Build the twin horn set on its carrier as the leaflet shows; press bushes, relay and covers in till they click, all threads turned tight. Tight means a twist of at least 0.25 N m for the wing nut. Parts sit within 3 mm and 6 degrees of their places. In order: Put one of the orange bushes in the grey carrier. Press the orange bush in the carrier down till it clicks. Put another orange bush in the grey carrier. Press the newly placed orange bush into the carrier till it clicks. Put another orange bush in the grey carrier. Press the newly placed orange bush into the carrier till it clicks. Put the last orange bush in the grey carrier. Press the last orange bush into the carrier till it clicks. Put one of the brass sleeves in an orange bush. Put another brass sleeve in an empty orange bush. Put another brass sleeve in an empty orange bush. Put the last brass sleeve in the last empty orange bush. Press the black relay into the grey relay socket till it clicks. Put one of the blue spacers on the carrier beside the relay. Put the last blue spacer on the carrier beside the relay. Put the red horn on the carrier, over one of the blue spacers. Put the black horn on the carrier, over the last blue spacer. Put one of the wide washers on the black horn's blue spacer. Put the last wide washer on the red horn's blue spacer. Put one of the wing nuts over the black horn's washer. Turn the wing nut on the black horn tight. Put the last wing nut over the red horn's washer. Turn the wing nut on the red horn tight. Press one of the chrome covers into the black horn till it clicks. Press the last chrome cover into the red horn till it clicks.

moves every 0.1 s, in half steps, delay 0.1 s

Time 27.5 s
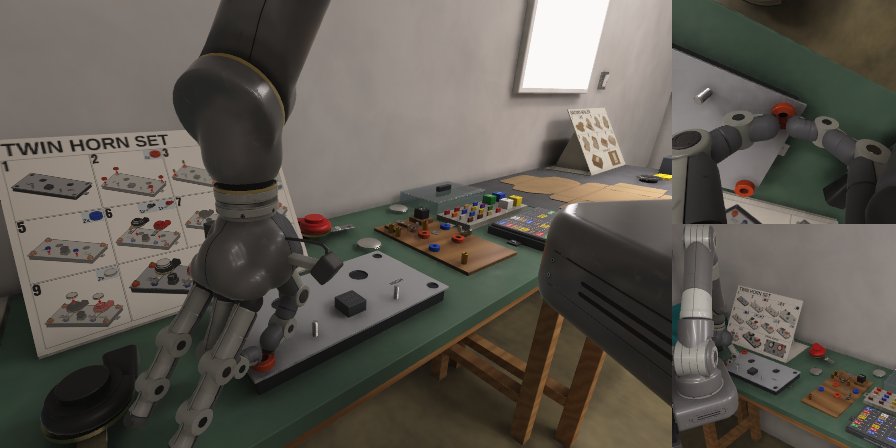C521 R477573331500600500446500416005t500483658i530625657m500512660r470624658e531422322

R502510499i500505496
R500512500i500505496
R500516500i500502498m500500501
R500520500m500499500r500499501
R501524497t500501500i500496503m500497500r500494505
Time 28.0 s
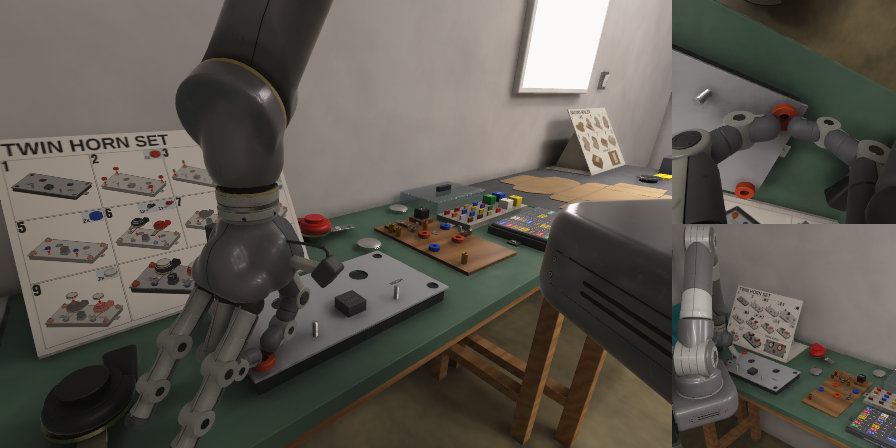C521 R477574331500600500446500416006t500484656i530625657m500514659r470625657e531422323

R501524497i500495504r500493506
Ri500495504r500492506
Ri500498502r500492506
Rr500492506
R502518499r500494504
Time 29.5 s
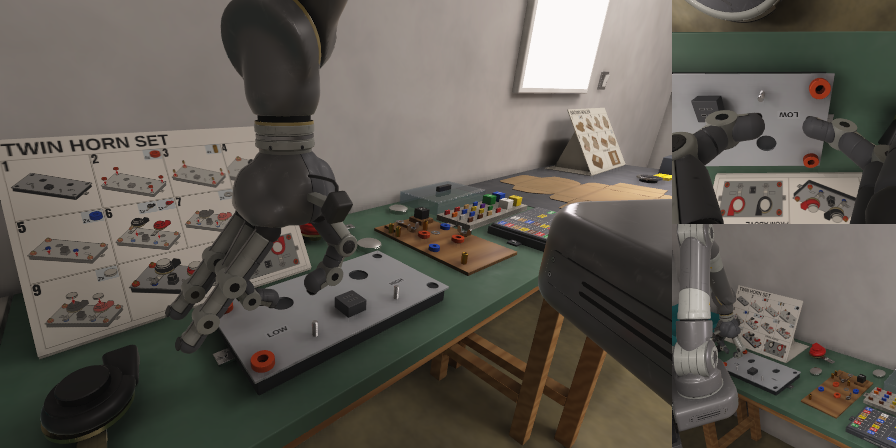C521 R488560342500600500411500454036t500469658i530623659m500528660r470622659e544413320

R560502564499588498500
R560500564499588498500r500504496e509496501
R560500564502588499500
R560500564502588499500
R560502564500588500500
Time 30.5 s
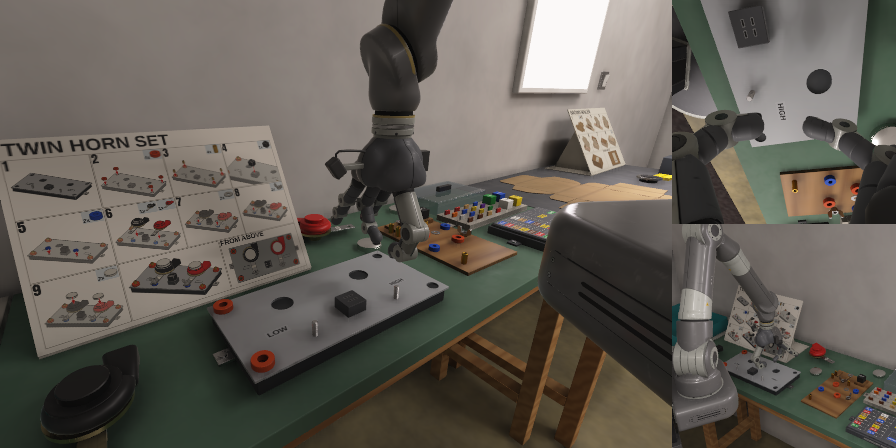C521 R521560378500600500469500595036t500469658i530624657m500528660r470622660e549412326

R558502565499588498500
R560502564501586497500
R560500564502588499500
R558500565502588499500
R560502564500588500500
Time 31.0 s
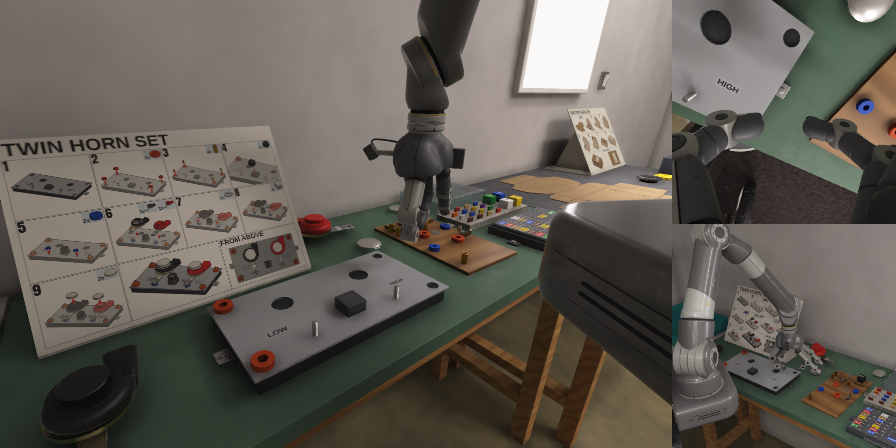C521 R537560396500600500552500586036t500469658i530624657m500528660r470622660e544416332

R559502562500588500500
R560500564502586499500
R560500564502586499500e468542539
R560502564502588499500
R558502563502588499500
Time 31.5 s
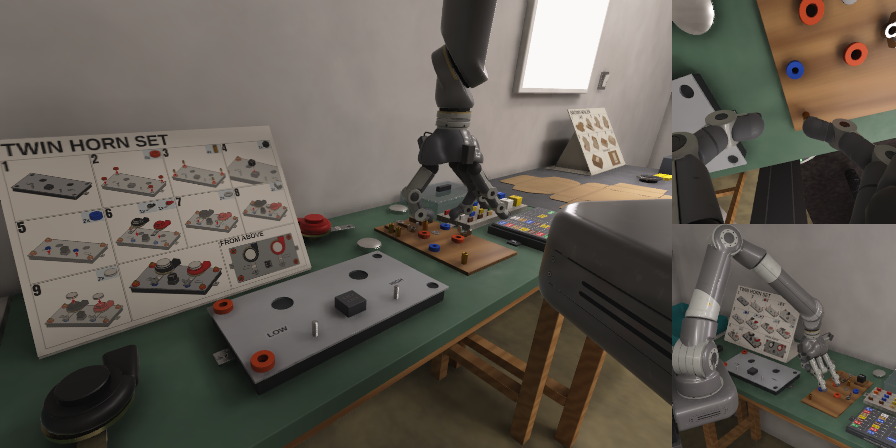C521 R554561414500600500599500517036t500469658i530624657m500528660r470622660e537426343

R553506558500588500500
R549514552500584500500
R539530543502560499500
R529542529502532499500
R517548517502514499500
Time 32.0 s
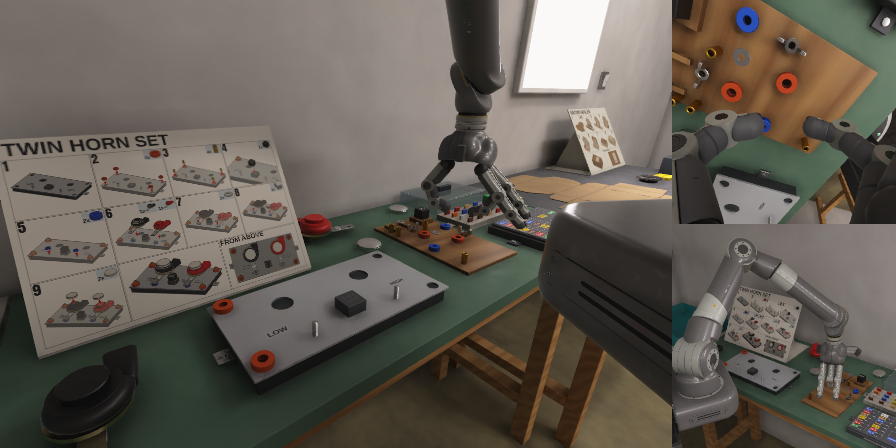C521 R568564429500600500583500444036t500469658i530624657m500528660r470622660e531440356

R507548506
R500530500
R499508498
hold
hold
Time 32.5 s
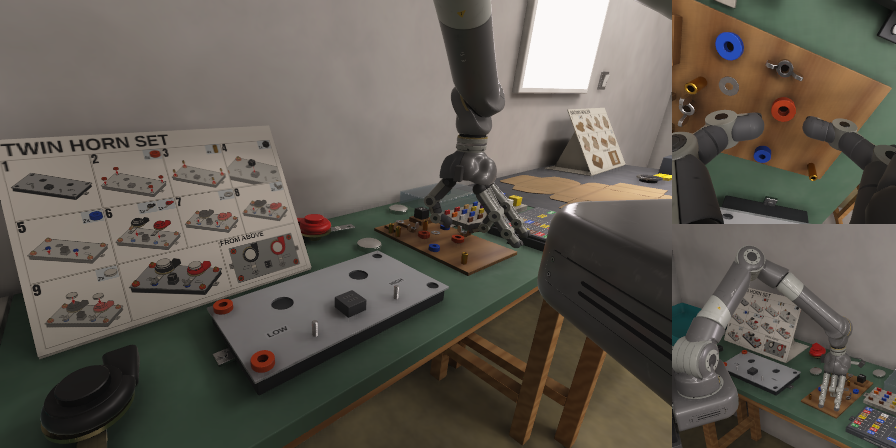C521 R570574431500600500579500438036t500469658i530624657m500528660r470622660e531446362

hold
hold
R500514500
R500528500
R500532500
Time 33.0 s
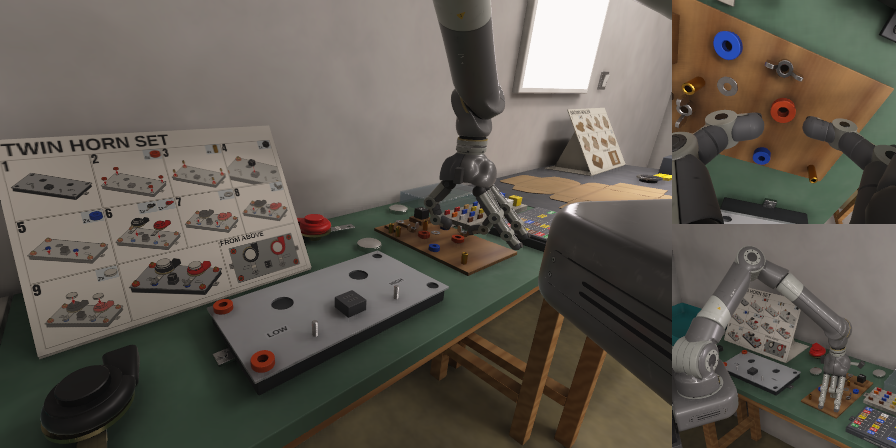C521 R570576431500600500579500439036t500469658i530624657m500528660r470622660e530447362

R502526499
R502520499
R500514500
hold
R500502500
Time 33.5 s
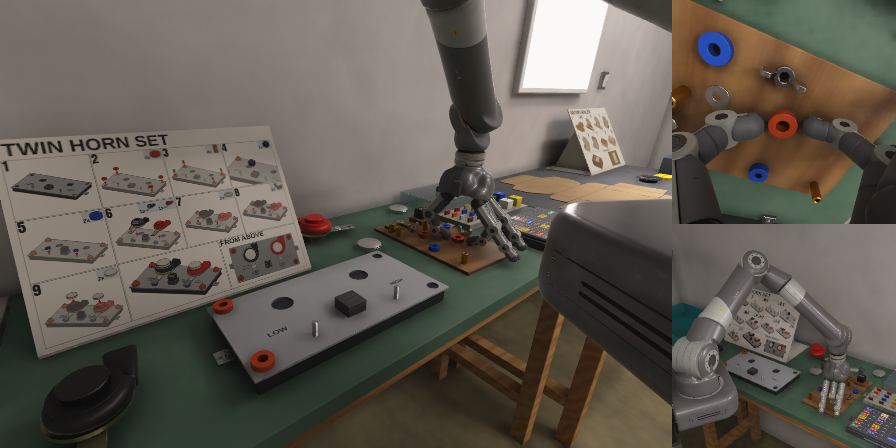C521 R570581431500600500579500439036t500469658i530625657m500528660r470622660e530451365

hold
hold
Rt500505500m500496500r500503497
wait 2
Rt500503501m500496501
Rm500496501
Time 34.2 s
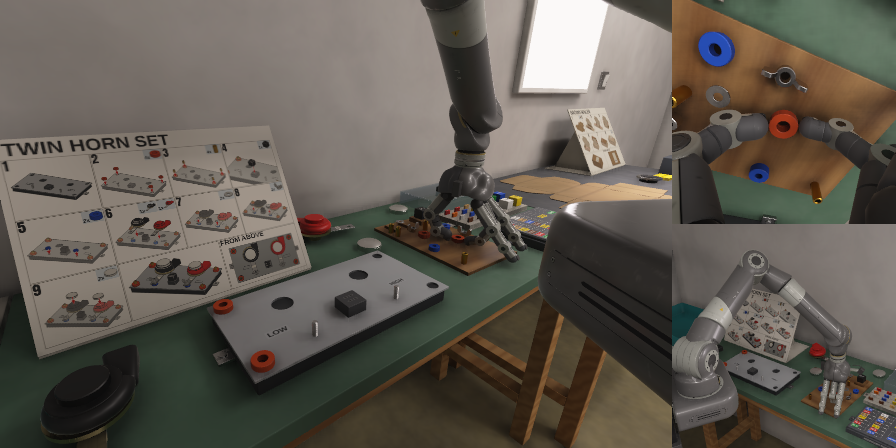C521 R570581431500600501579500439028t500473657i530625657m500524659r470621660e530451365

Rt500503500m500496500
Rt500504500m500499500
Rt500500499i500499501m500498499r500503497
Rt500500499i500493506m500496499r500499501
Rr500497503
R499482498t500502499i500492506m500496499r500496503
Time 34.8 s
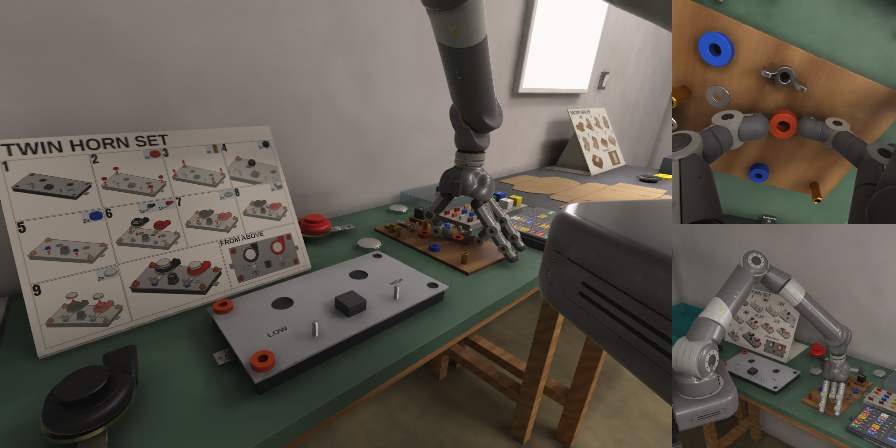C521 R570581431500600501579500439024t500474658i530621660m500521660r470619662e530451365

R494450496i500492506r500496503
R473440485500482500500t500503499i500492506r500496503
R439458466498452501500i500492505m500496499r500495503
R412482451498430501500i500493504
R395494443500420500500i500495503r500496503e486462437
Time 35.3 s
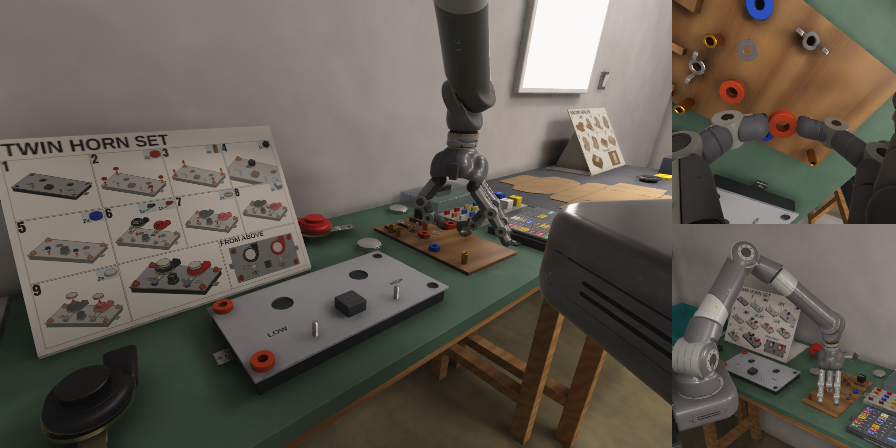C521 R561571426500600500591500459023t500474657i530609668m500521660r470612667e530442357

R391498438500418500500i500497502r500494503
R389500437499418498500
R395502441498418501500m500496498r500497502
R403502446498420501500r500499501
R422504456498436501500
